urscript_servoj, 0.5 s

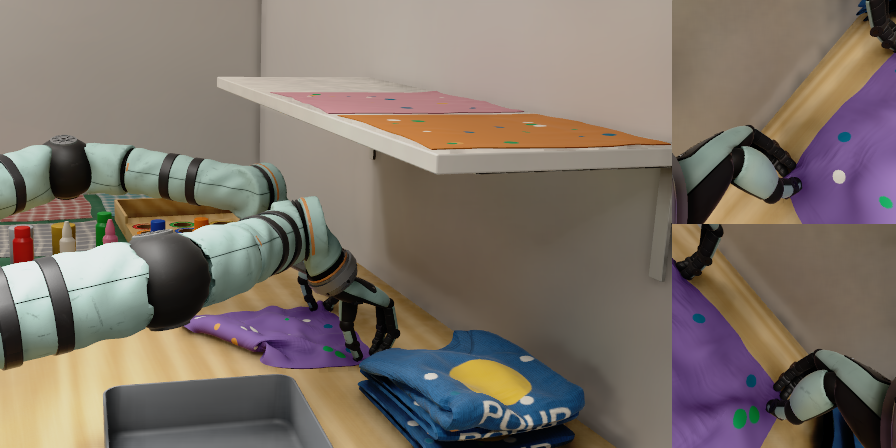R joints 123 23 -87 49 92 -72 77, 766 41 793, 4 0 -100, 100 7 4, 11, tips 13 28 105, 18 52 105, 4 50 105. L joints 114 64 -86 72 95 -61 55, 776 248 793, 3 0 -100, -100 5 -3, 10, tips 12 -26 104, 18 -48 106, 3 -49 105. Torso joints 50. Base. Camera 327 -1025 1232, 34 91 -23, 94 -34 3
servoj([2.1428, 0.4065, -1.5168, 0.8627, 1.5997, -1.2634, 1.3461]) # right
rq_move(222) # right
set_thumb([0.013, 0.028, 0.105]) # right
set_index([0.018, 0.052, 0.105]) # right
set_middle([0.004, 0.050, 0.105]) # right
servoj([1.9905, 1.1114, -1.5056, 1.2550, 1.6606, -1.0643, 0.9558]) # left
rq_move(223) # left
set_thumb([0.012, -0.026, 0.104]) # left
set_index([0.018, -0.048, 0.106]) # left
set_middle([0.003, -0.049, 0.105]) # left
set_torso([0.050])
set_base([0.000, 0.000, 0.0000])

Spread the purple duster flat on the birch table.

servoj([2.1445, 0.4291, -1.5237, 0.9154, 1.5909, -1.2707, 1.3829]) # right
rq_move(255) # right
set_thumb([0.013, 0.037, 0.105]) # right
set_index([0.018, 0.043, 0.105]) # right
set_middle([0.004, 0.041, 0.105]) # right
servoj([1.9878, 1.1275, -1.5086, 1.2858, 1.6461, -1.0611, 0.9748]) # left
rq_move(255) # left
set_thumb([0.013, -0.032, 0.104]) # left
set_index([0.018, -0.038, 0.104]) # left
set_middle([0.003, -0.039, 0.105]) # left
set_base([0.000, 0.000, -0.0005])
